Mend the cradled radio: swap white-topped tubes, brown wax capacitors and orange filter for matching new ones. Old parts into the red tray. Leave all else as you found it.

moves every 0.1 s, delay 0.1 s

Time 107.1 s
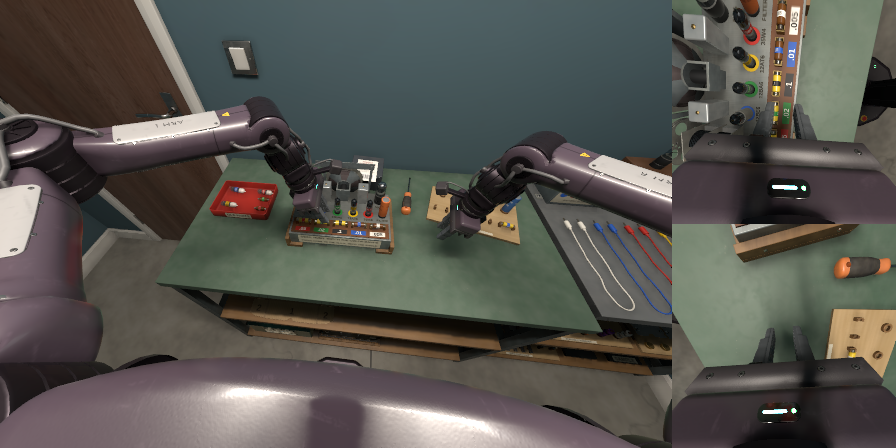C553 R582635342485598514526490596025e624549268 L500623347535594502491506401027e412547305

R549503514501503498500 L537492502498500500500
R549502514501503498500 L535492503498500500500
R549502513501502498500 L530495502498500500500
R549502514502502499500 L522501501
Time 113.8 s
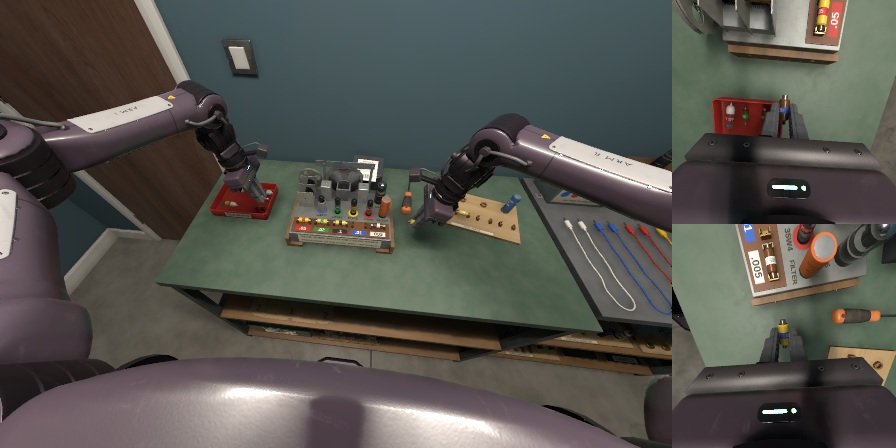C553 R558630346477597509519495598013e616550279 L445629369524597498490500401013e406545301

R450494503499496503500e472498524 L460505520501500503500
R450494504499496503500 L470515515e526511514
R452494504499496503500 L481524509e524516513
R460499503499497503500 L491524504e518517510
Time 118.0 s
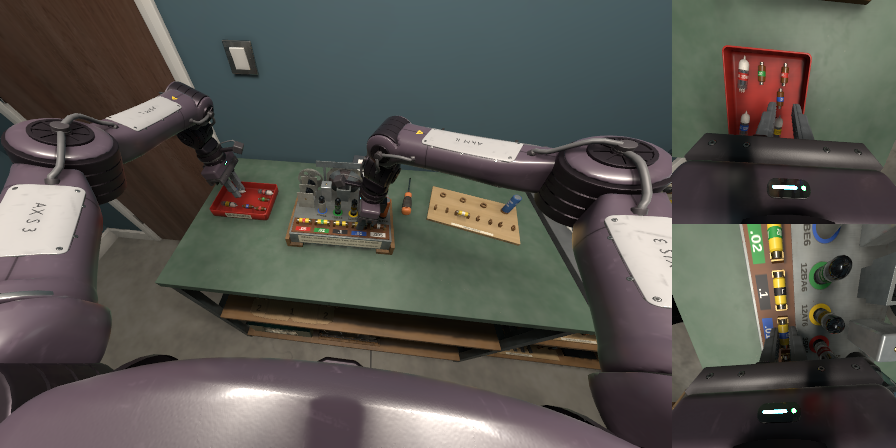C553 R522638349486599501509501600013e584550299 L426634380520598497489500401022e418549308

R501499498
hold
hold
hold
R501499498500500500512
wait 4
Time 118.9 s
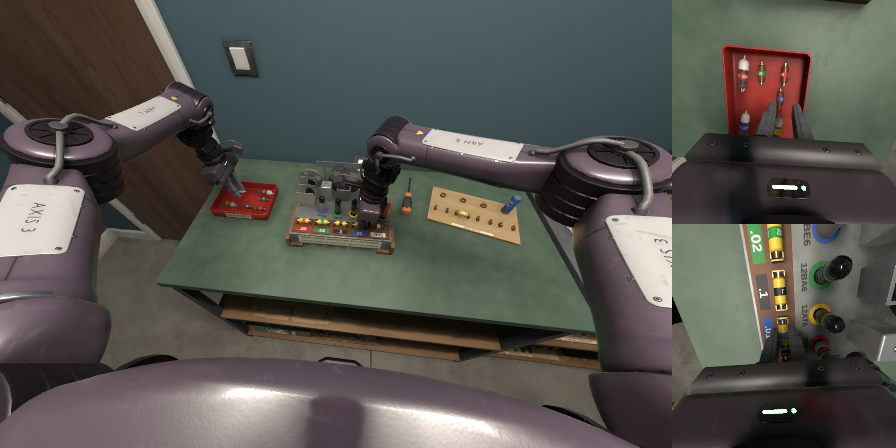C553 R522638349486599501509500600013e584550299 L426634380520598497489500401022e418549307

hold
R501499499 L502499496500499500505
R501493499 L507499494
R501484499 L515497490
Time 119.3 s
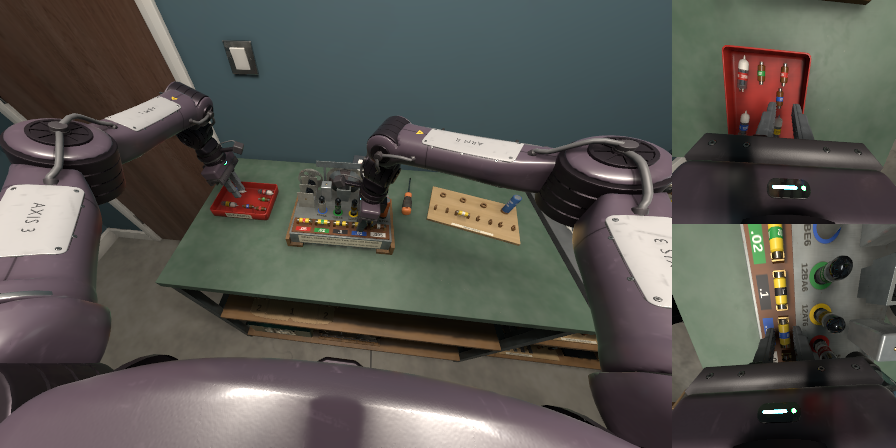C553 R522638349486599501509500600025e584550299 L426635380521598497489500401022e417549307

R503477498e499485499 L527495484500500499500
R507475496501501500500e503479497 L538494479e484494491
R517483493501502501500e514486493 L544493476500500498500
R529495489501503501500 L547492476500500498500
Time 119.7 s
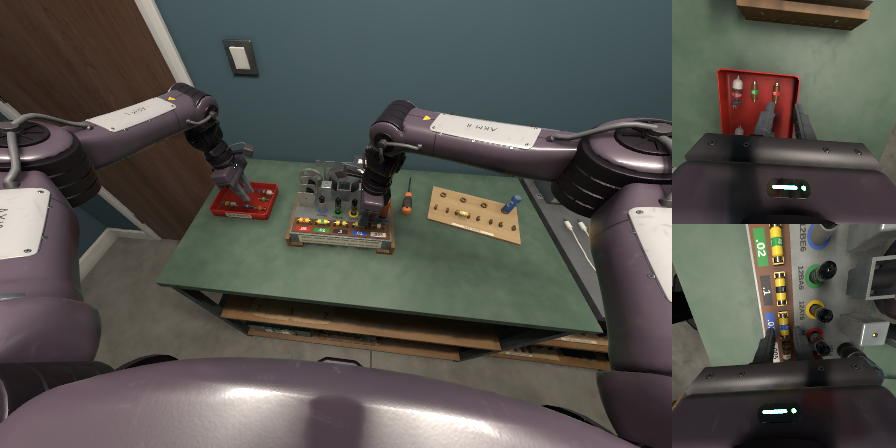C553 R523629349486599502510500600025e586543298 L437633374521598498490500401027e410547303

R539504487502504501500 L549493476500500498500
R545507486502505502500 L549493476
R547508487502505502500 L548493476500500498500
R548508490502505501500 L548493477
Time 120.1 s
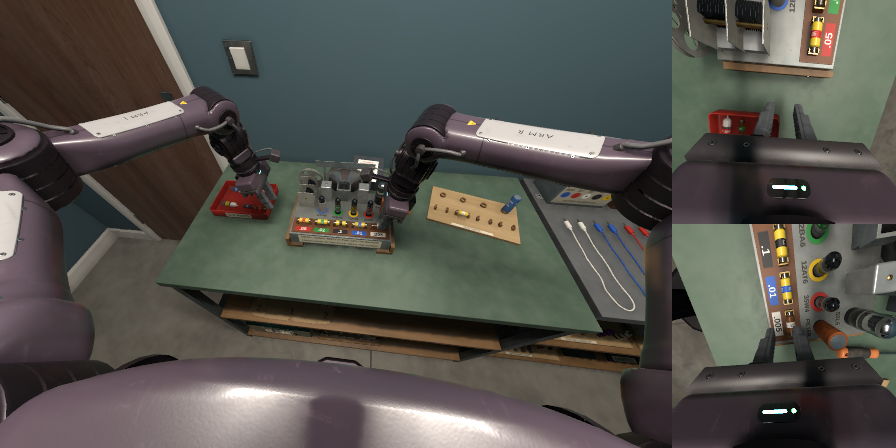C553 R539629344484599505516497599025e602543290 L458630364524597498490500401027e406547301

R548508497502505501500e527504477 L548493479499500498500
R548508504502504501500e521501480 L550493482499500498500
R547507511502504501500 L551493485500500498500
R545506517502504501500 L551493486500500497500
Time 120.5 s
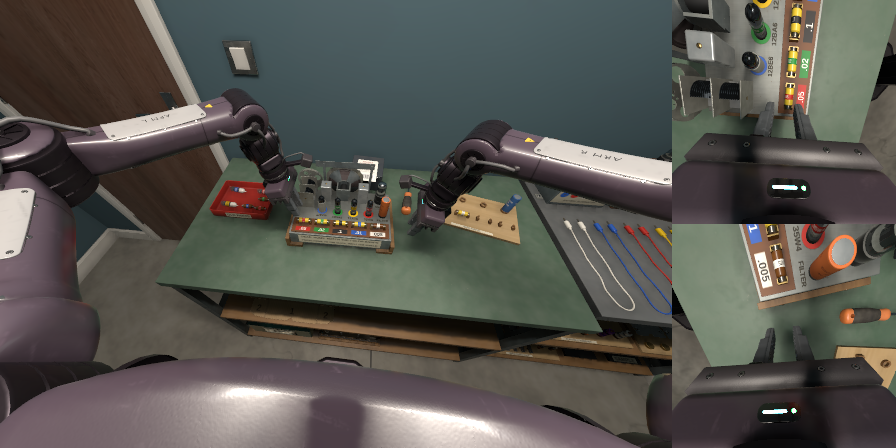C553 R560633343483598510523494597025e615545279 L479627355526596497490500400027e410548304

R544505521502503501500 L551492488e528500514
R542504523502503500500e499507502 L551492491500500498500e533497514
R542504524501503500500 L551492493500500498500e535497513
R542504524501503501500 L551492495500499498500
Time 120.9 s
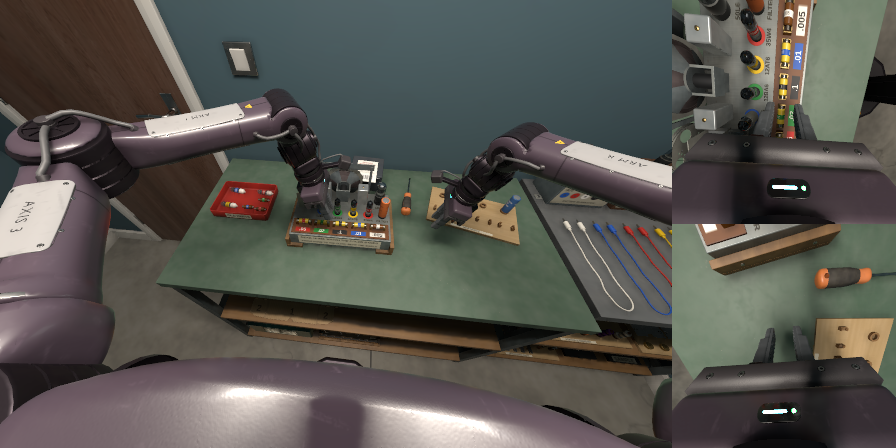C553 R580636353482597513528492596025e618547276 L503624351529596497490500400027e422548310

R541503525502503501500 L551491496500499497500
R540504524502503500500 L550493495500500497500
R538503524502503500500 L543496496
R536504521502503500500 L533501496500500499500
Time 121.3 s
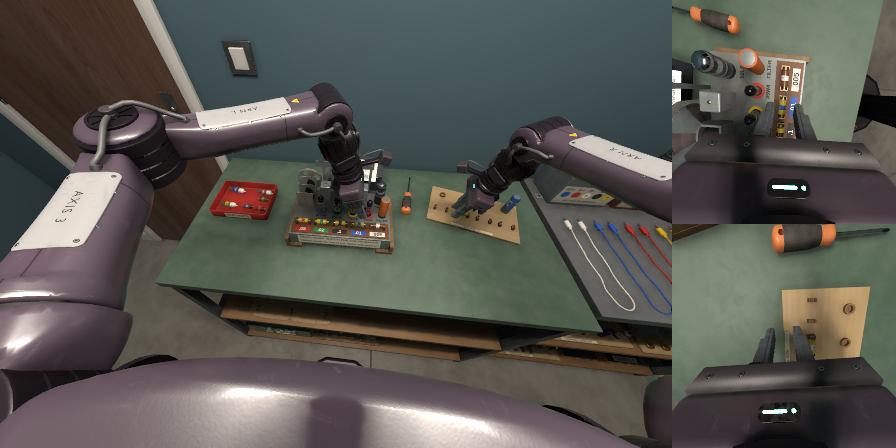C553 R599638364481597516533491594025e614549280 L526621349533594497491500400027e438547314

R528502517 L519508497
R518501511501502500500 L507514498
R507498505 L500511499
R501498499 L498503499501500499500
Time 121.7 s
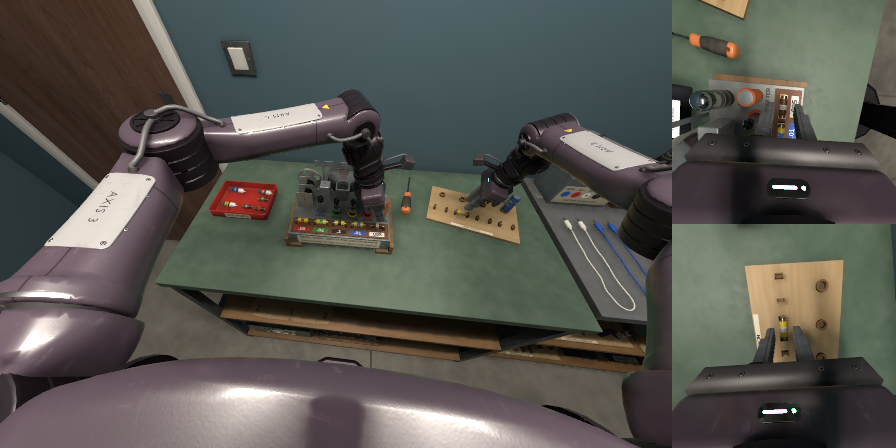C553 R612640372480596518536490593025e605553288 L536625348533594497491500400027e447550315

hold
hold
hold
L499500499
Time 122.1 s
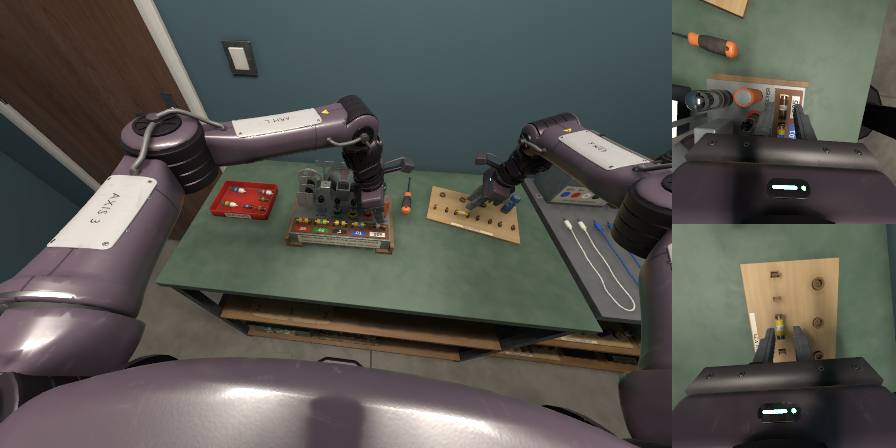C553 R613639373481596518536490593025e605553289 L536625348534594498491501400027e447550315

L498500499
R496499497 L497500500
R495499496 L497500501
L497500500
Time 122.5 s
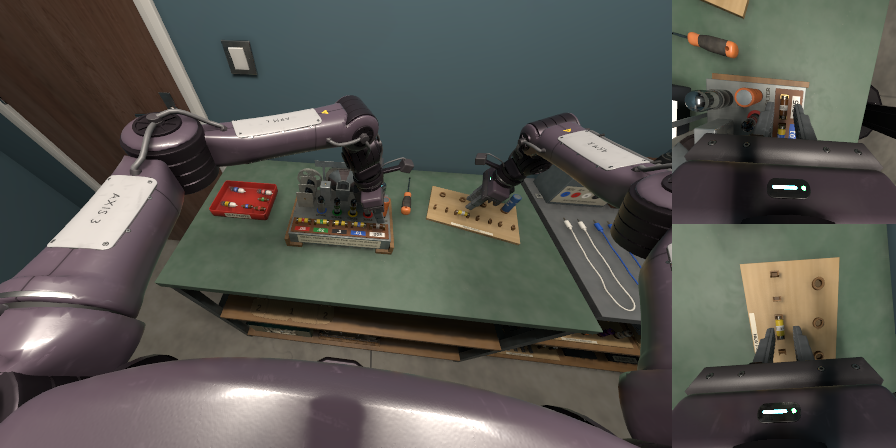C553 R612640373481596518536490593025e605553288 L536626348534594498491501400027e447550315

hold
hold
R498500498 L499500499
R498505497 L499505498
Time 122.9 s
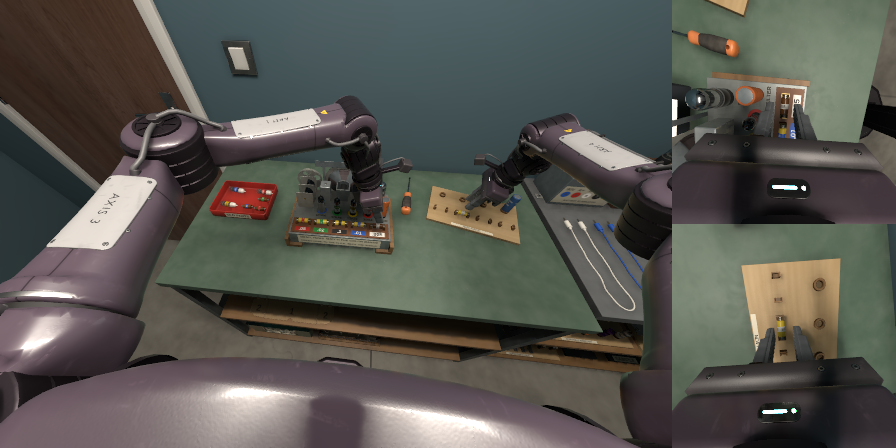C553 R612640373481596518536490593025e605553288 L535626349534594498491501400027e447550315

R499511497 L499511497
R499517497500500499500 L499517497499500499500
R499521497 L499521498
R499520497 L498520498
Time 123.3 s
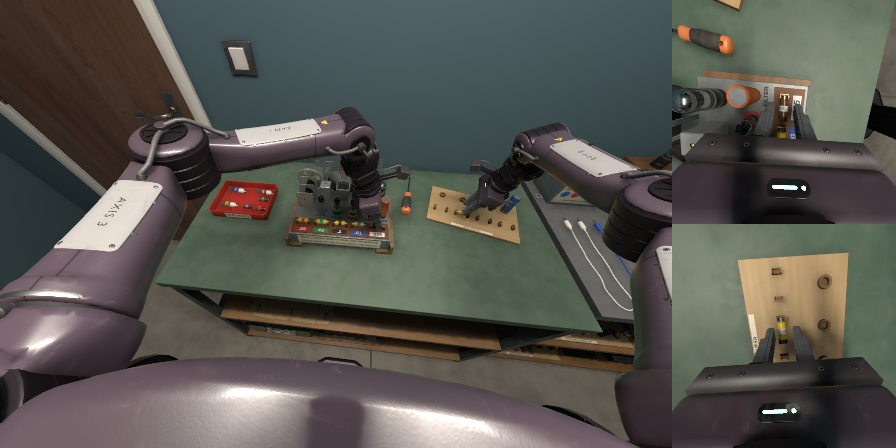C553 R612646372481597518536490593025e604556289 L535632348534594497491500400027e447553315

R498514497 L499513499
R498505497 L499506498
R499500497 L499501498
hold
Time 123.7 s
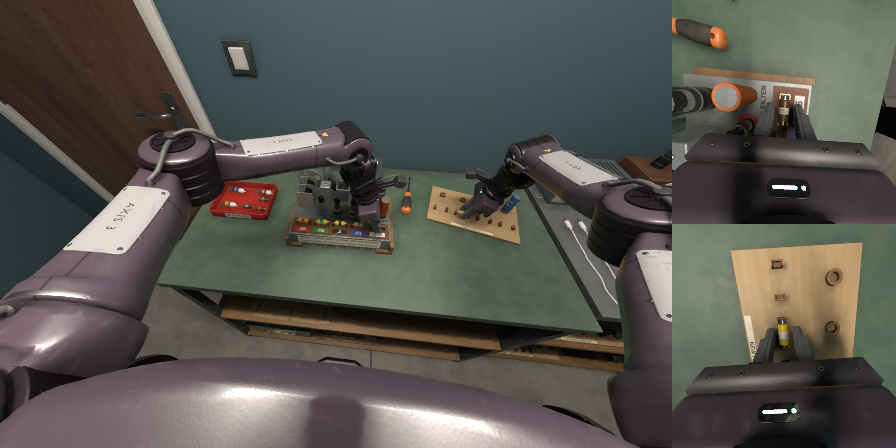C553 R612651372481597518536490593025e603560289 L535637348534594497491500400027e447557314

R498499497500500500475 L498499499500500500473
hold
hold
hold
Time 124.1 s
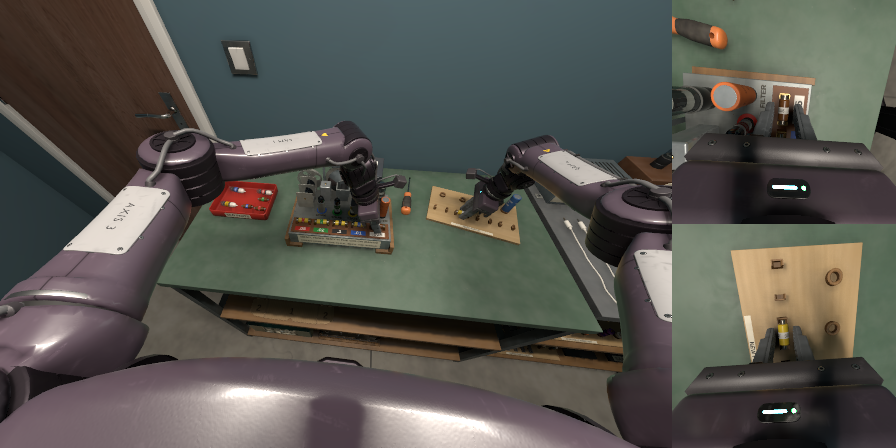C553 R612652372481597518536490593021e602560290 L535637348534594497491500400025e447557315

hold
hold
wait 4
R499497497
hold
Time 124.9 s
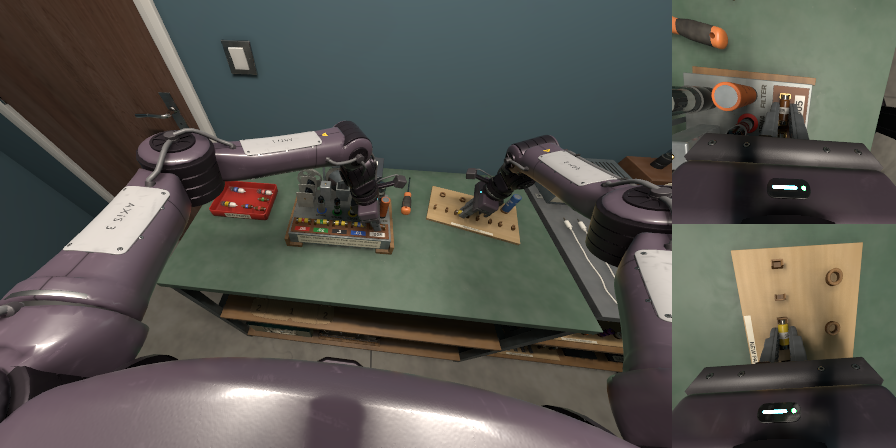C553 R612652372481597518536490593013e602560290 L535637348534594497491500400013e447557314

hold
hold
R498493497 L499493498
R497488497 L499487498
R494482495500499500500 L498479498
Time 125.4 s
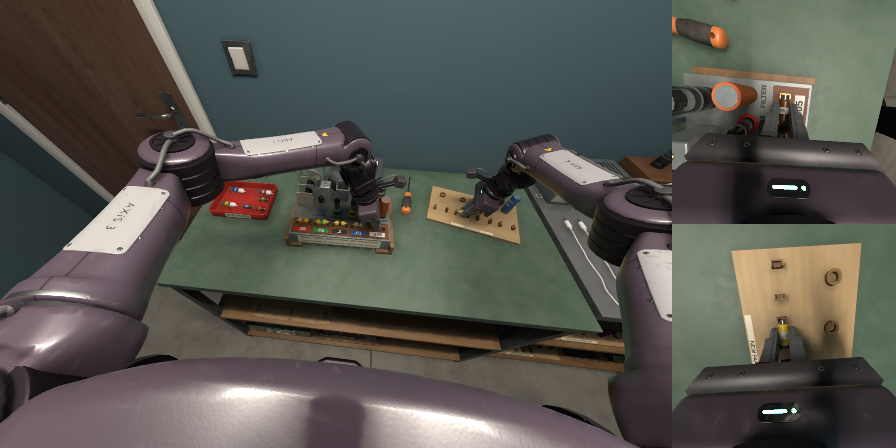C553 R612650372481597518536490593013e603559289 L535637348534594497491500400013e447557314

R488478492 L495473498
R478481489500498501500 L483480498502500499500
R470488488499497502500 L470494498502500500500
R465492488499496503500 L459499500503500500500
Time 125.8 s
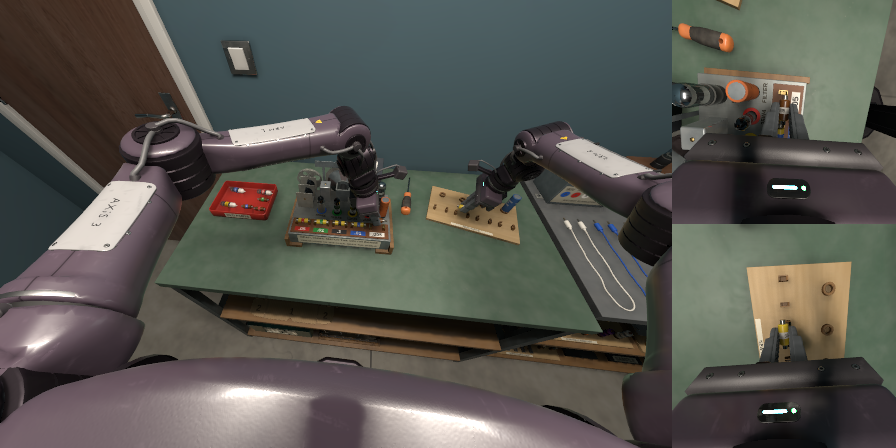C553 R607643371480596518534490593013e608554286 L532630348535594498491501400013e442553315

R461492488499496503500 L451500500504500499500
R461491487499496503500 L448500498504500499500
R461490486499496503500 L447498497504501500500
R462490486499496503500 L447498499504501500500
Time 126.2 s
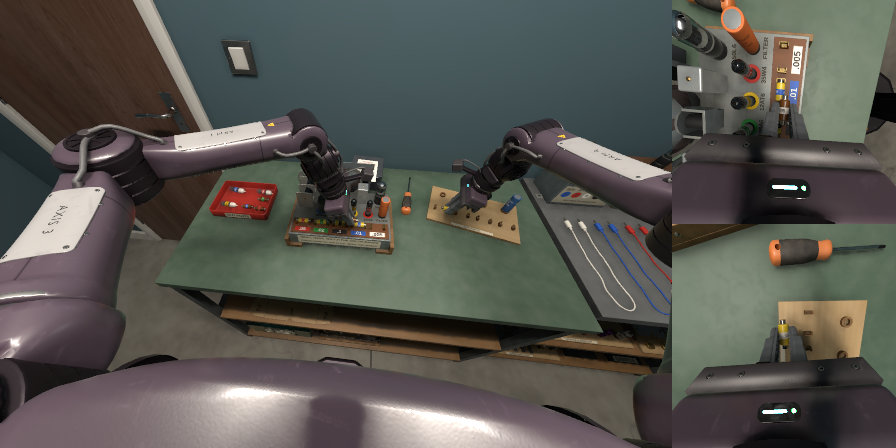C553 R592639366475596515529492595013e613552282 L512629347535593503491507401013e422554310

R462491487499496503500 L447499502504500500500
R462491488499496503500 L447499505504500500500
R462491487499496503500 L448499508504500500500
R462492487499496503500 L449499511504500499500e472497476
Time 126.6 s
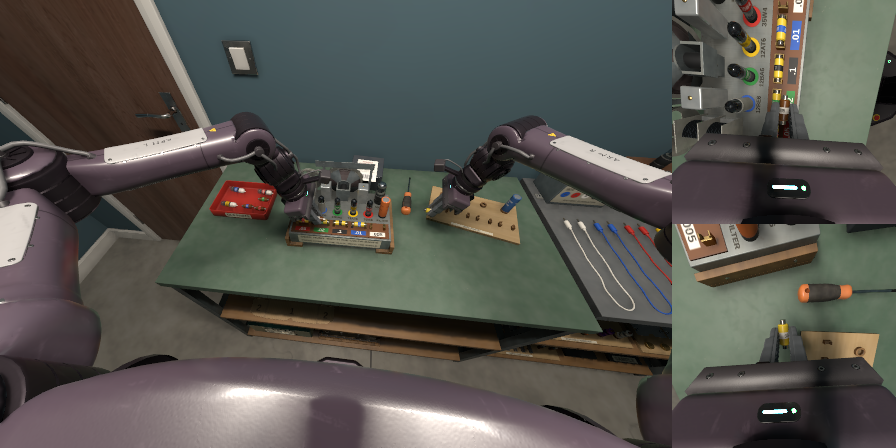C553 R575635361470595512524495597013e614552281 L489629349536593509490513401013e404554300

R462491487499496503500e494498505 L450498514504500499500e478496479
R463490487499496503500 L451497518504500500500
R463490488499496503500 L453499521504500500500
R463493487499496503500 L454500524503500500500
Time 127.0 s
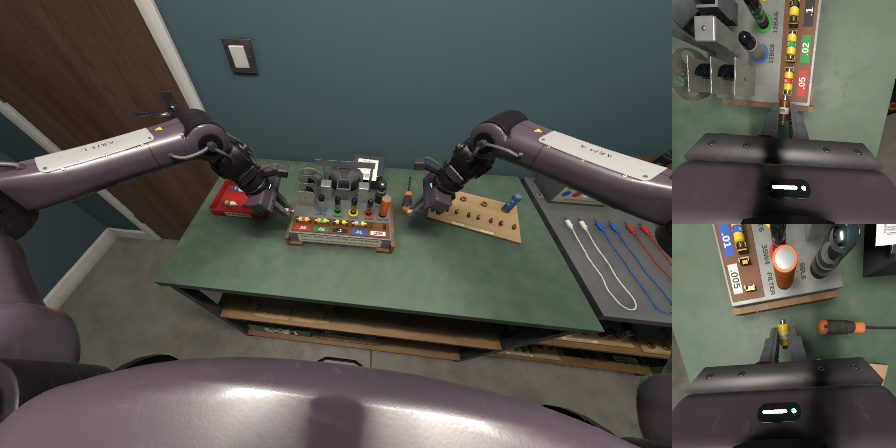C553 R558630355466594509518497598013e613550282 L466627355537592515490520402013e393552289

R463492488499496503500 L455499527503500500500
R467492488499496502500 L457498528504500500500
R470494489499497502500 L457498528504500500500
R478501492499498502500 L457498528503500500500
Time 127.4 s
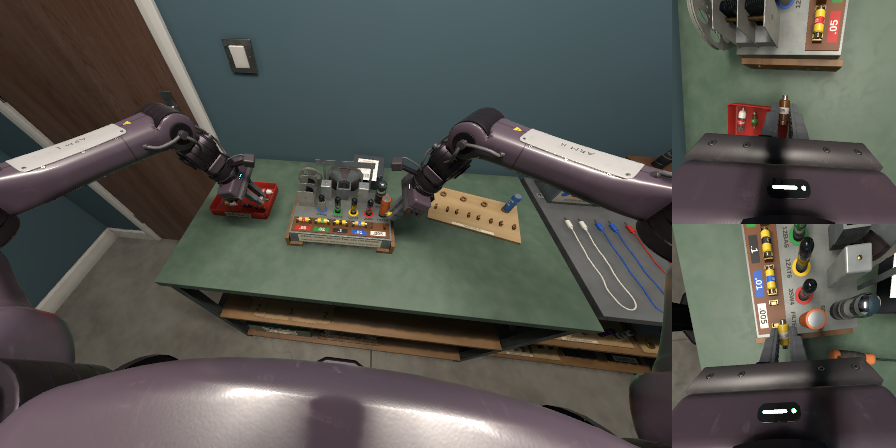C553 R542627350462592505512499599013e610551285 L446627367537591519490525404013e390552286

R486508494500498502500 L458498528503500500500e511495512
R494511497e497504504 L458498529504500500500
R499510498 L458497529504500500500
R501505498 L459500527503500500500
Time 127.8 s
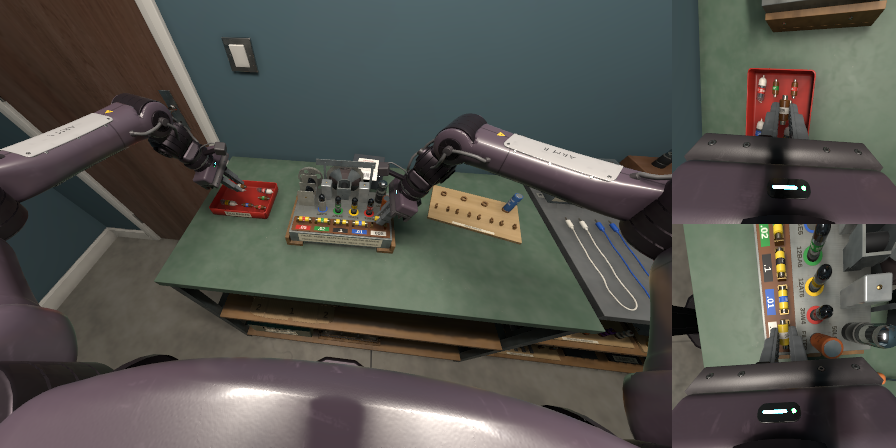C553 R535630348460592504509500600013e608552287 L427626381538589523490529405013e393550290

L461504525503499501500
R501500499 L470513520503499501500
L480524513
L490525506
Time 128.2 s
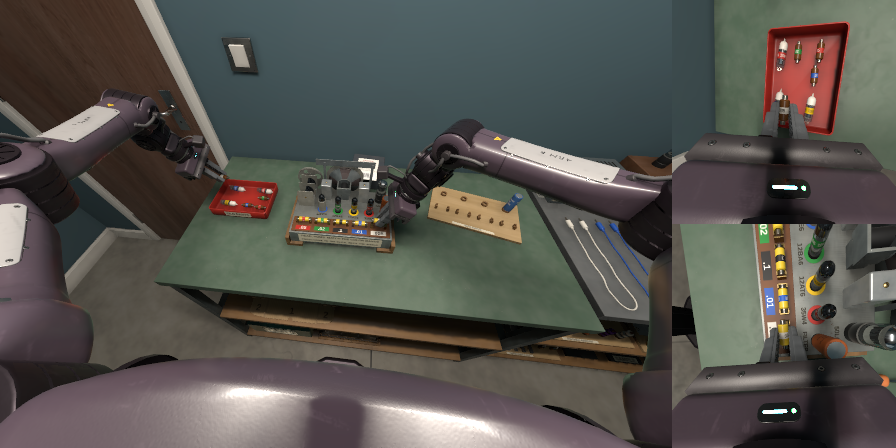C553 R535631348460592504509500600013e608553287 L410629392538588527490533406013e405552300

R501499499 L498519500
L500510497
L501503496501500500500
hold
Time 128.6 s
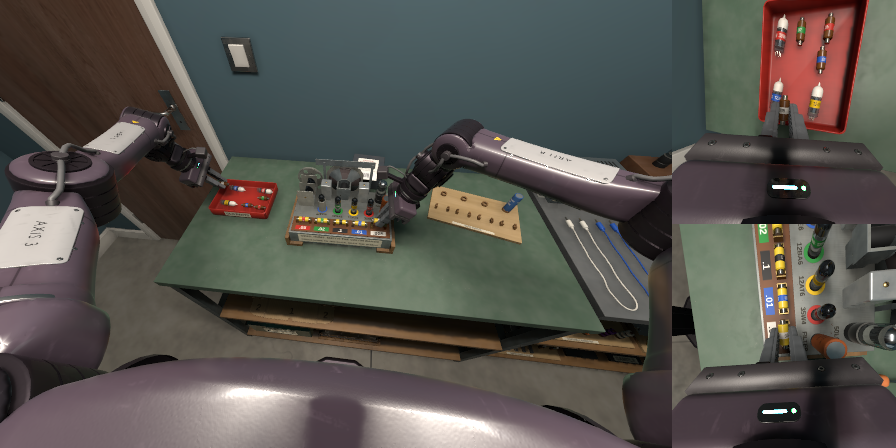C553 R535631347460592504509500600013e608553286 L407638394538588527490533406013e411558304

hold
hold
hold
R502500499
R503500500 L504497496
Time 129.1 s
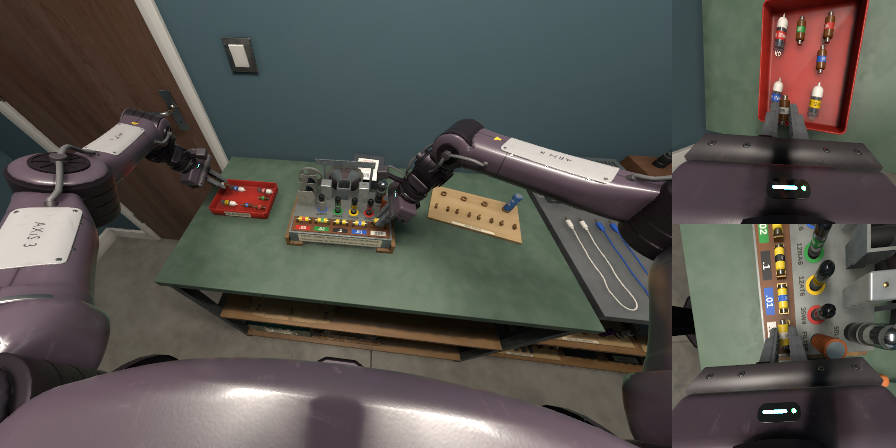C553 R535631348460592504509500600013e608553286 L407639394538588528490534406013e411558304

L504497495
hold
R501500499
hold
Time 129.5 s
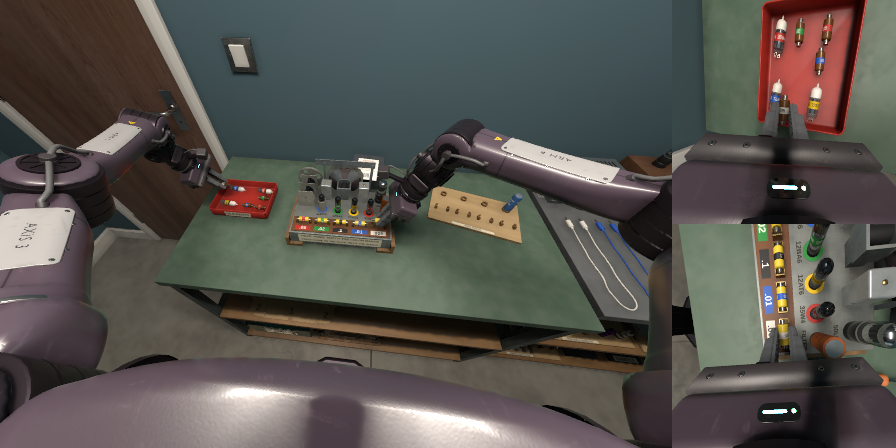C553 R535631348460592504509500600013e608553287 L407638394538588528490534406013e409558303

hold
R501502499 L503504497
R501505499500500499500 L503511497
R501507499 L503518498
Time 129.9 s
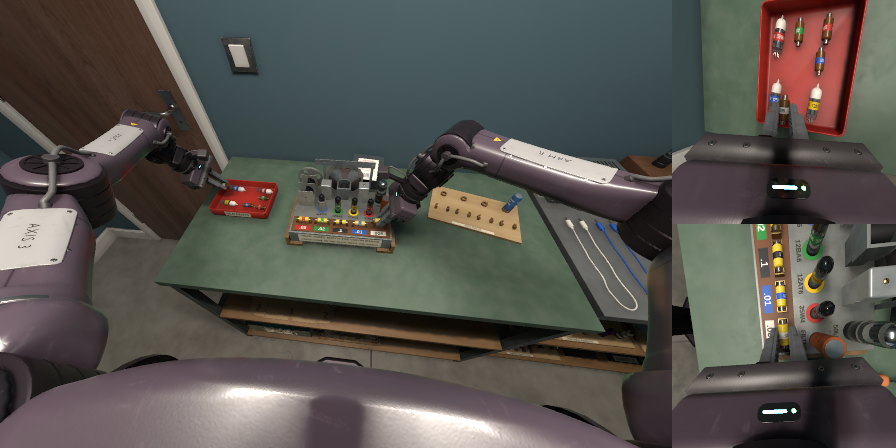C553 R536632348460592504509500600013e608553287 L408640394538588528490534406013e410558303

R501507498 L502521499
R503506498 L502519499501499501500
R506504499500500499500 L502513498501499501510
R509505498500500495500 L502506498500500500509
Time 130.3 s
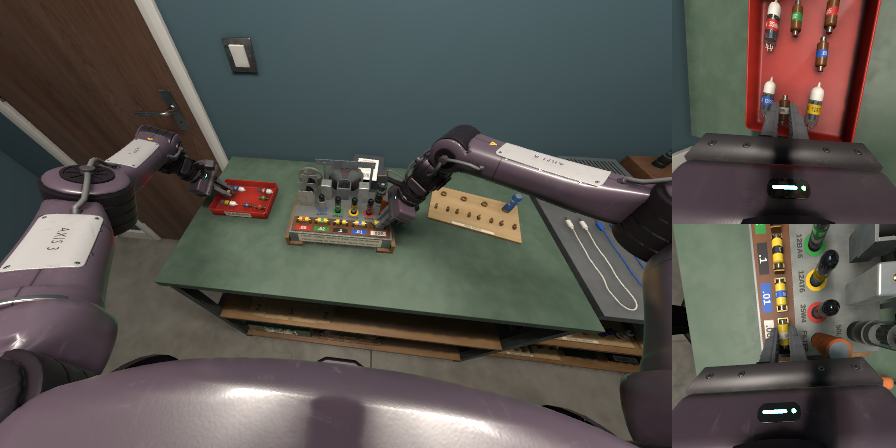C553 R536635348461592504509500600013e608554287 L408649394538588529490534407013e414564305

R510506498499500491500 L502501498500500500500
R511507498499501489500
R510509499499501489500 L502497497
R509513498499500492500
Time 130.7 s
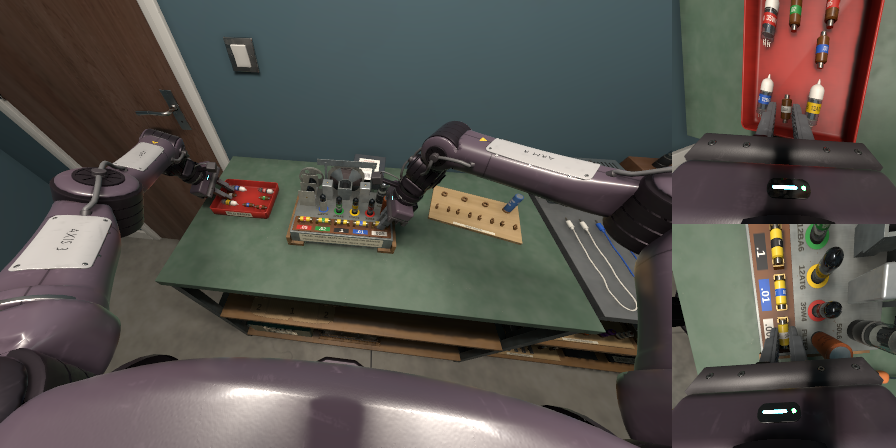C553 R537635348471596504509499600013e606553290 L409651395538588528490534407022e416566306

R507517498499500494500 L503496498
R506516498 L503490498
R505513499 L503481498
R504509499 L502470498
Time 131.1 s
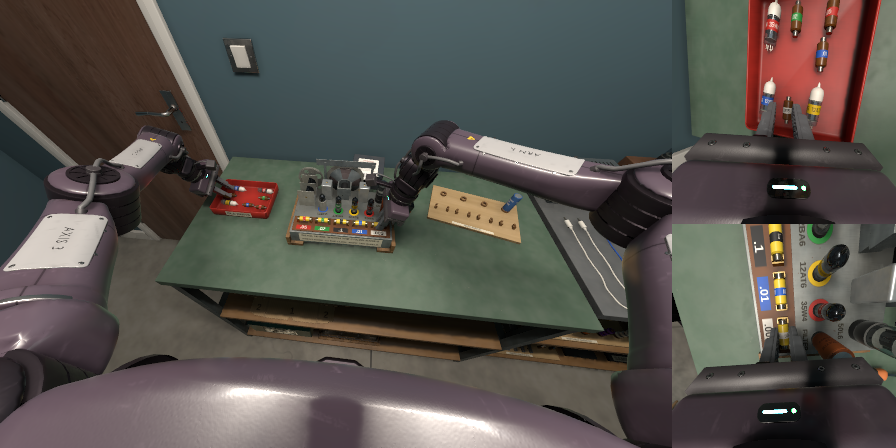C553 R536637349475597503509499600013e602552293 L409647395538588529490535407022e415565306

R503504499 L501462498
R502501499 L501466498
R502498499 L501476498
R502497499 L502487497
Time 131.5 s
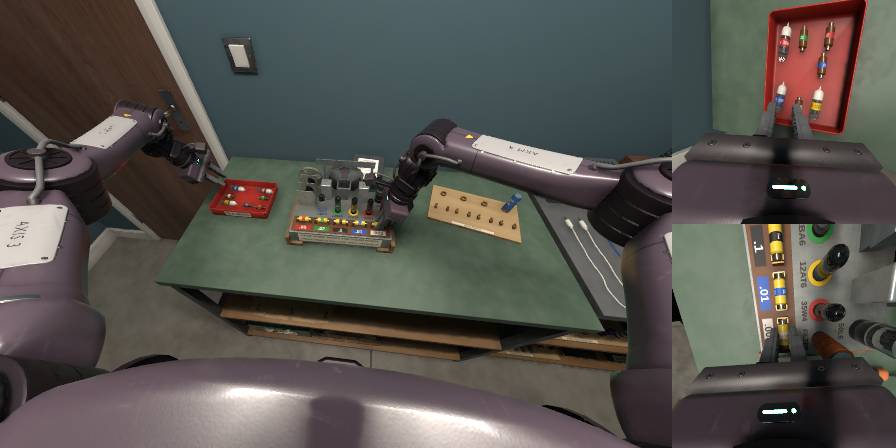C553 R536636348476597502509500600013e600552292 L408633395538588529490534407022e409556303

hold
L501498496
hold
hold
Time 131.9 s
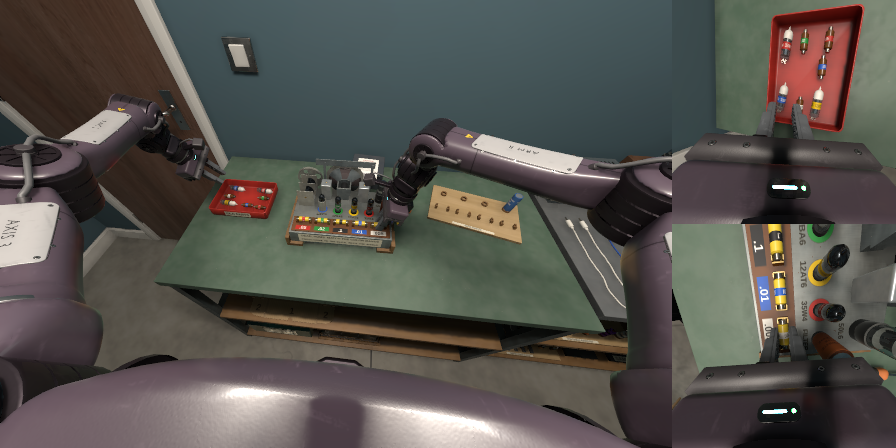C553 R536636348477597502509500600013e600552292 L408631394538588528490534407022e408554302

hold
R501499498500500500500
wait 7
R501499499500500500512
hold
hold
L502499497
hold
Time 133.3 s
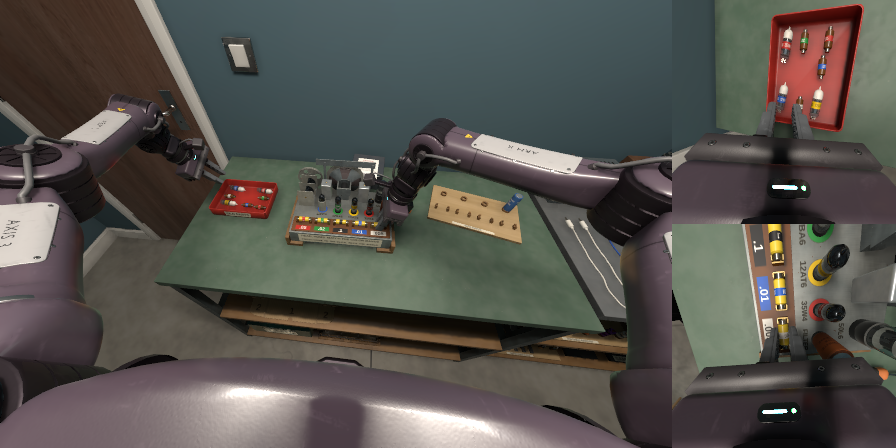C553 R536636348477597502509500600020e600552292 L408631394538588528490534407022e408554302

hold
R501498498 L502497497
R501489498 L503490497
R501480498 L507483496500500500515
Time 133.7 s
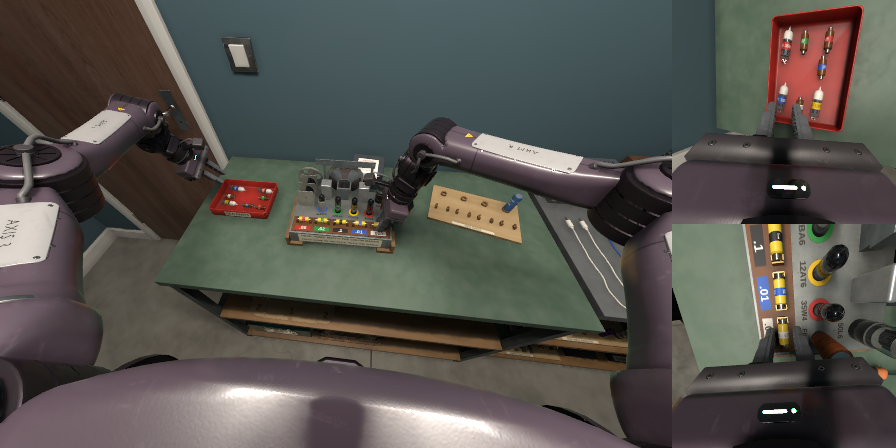C553 R536636348477597502509500600025e600551292 L408631394538588528490534407022e408554302

R502477498501502502500 L518479493499499499500
R502480496502503505475 L530480489498498498500
R503488494502506509500 L542485487497498498500
R503495493503508512500 L549490485496498497500
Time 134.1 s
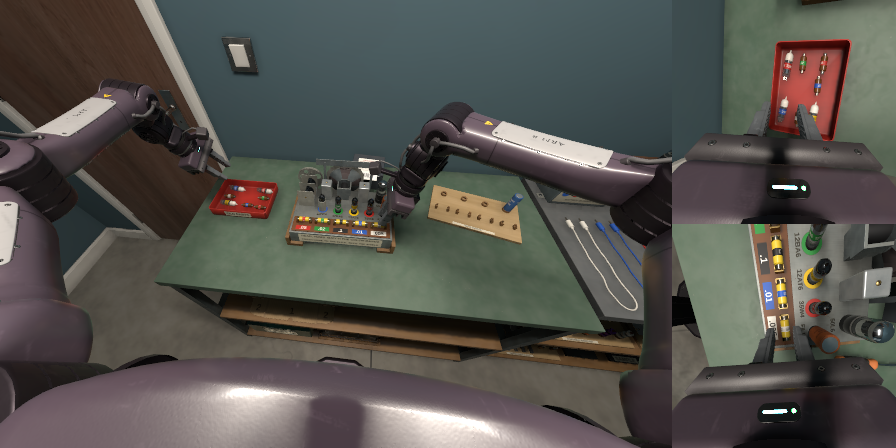C553 R536627347472596505513499599025e604549290 L418623392539588527493533406037e403550299

R504501492504509514500 L552492485496498497500
R504503492504510515500 L552492486497498497500
R503504491504510515500 L551491486497498497500
R503504491505509515500 L550491486496498496500
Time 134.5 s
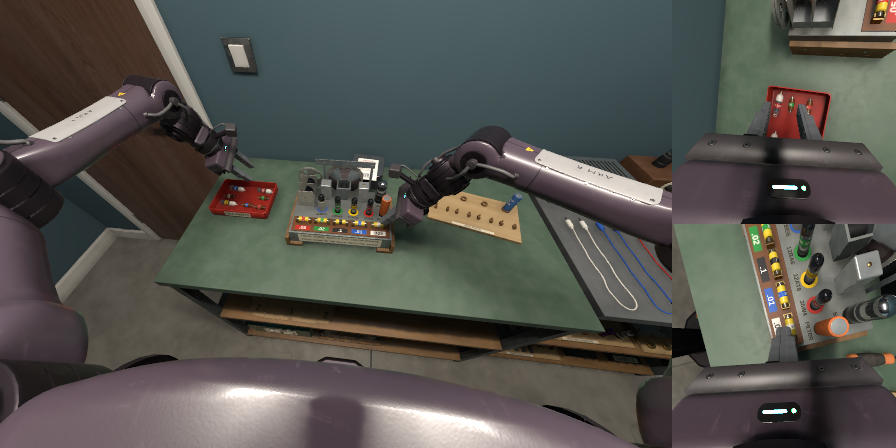C553 R537627344454587515528498596000e616555279 L440619386542588524497528404037e399551295

R503503492504509515500 L550492486496498496500e509500507
R504503493504508513500 L551492487496498497500e511498510
R503502494503506510500e510505482 L551491487497498497500
R502501496502504507500e506501488 L550492486497498497500
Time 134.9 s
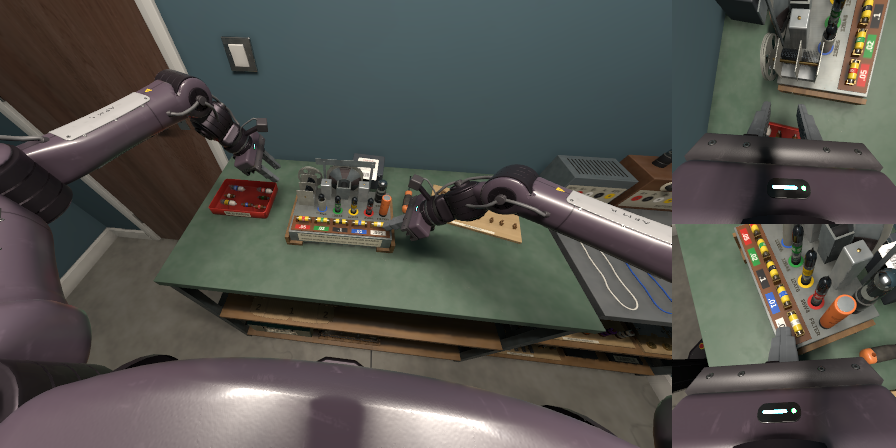C553 R539629341440575527540499592000e626561265 L463615381545587520502522402037e401551297

R501500498501502503500 L549492487496498497500
L549492486496498496500
L550491487497498496500
L550492487497498497500
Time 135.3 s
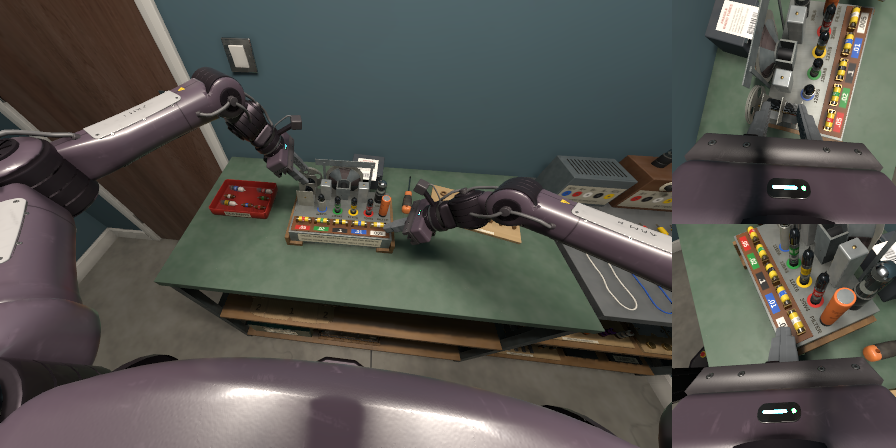C553 R539629341437572530543500590000e627562261 L485612375549585517506516402037e406552302

L550492486496498497500
L549492486496498497500
L549491486497498497500
R499499499 L549491486497497497500
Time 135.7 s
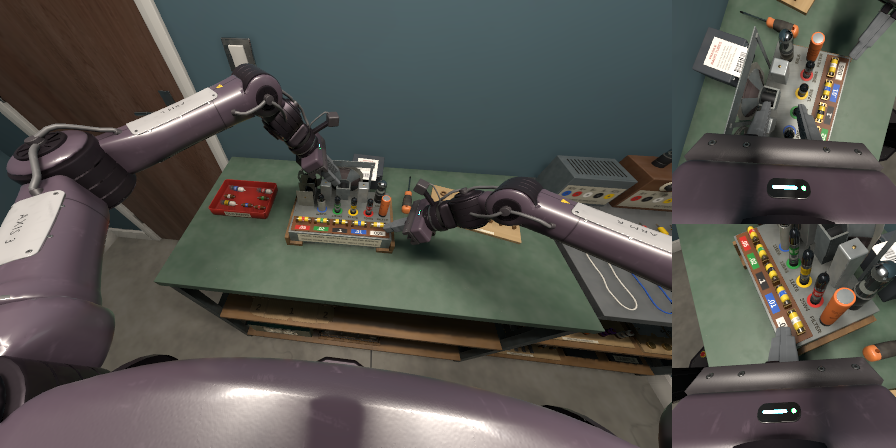C553 R539629341437572530543500590000e627562261 L507609370552584514510510401037e416553308

L549492487496497497500
L549492487496498496500e532498511
L548494487497498496500
L543499488497498497500
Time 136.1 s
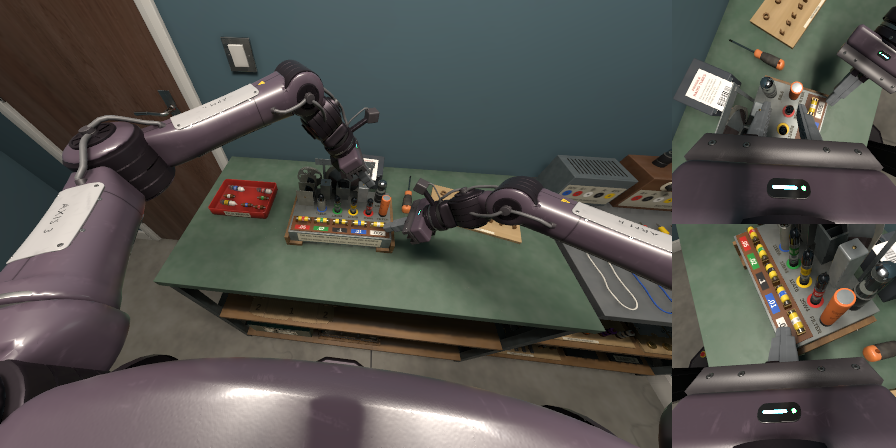C553 R539629341437572530543500590000e627562261 L530605365556582511514504401037e429552312

L532512490498499498500
L519522494499499498500
L508523497
L500518499
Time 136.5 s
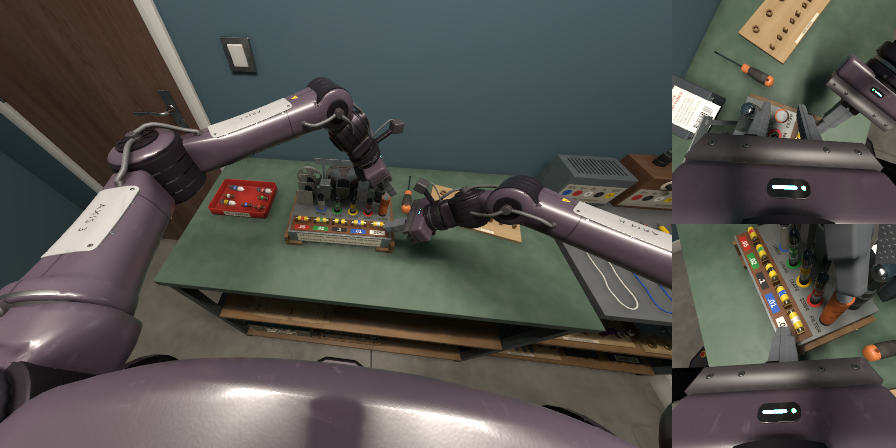C553 R539629341437572530543500590000e627562262 L542612361558581510517500401037e439556314

L498509498
hold
hold
L499499499
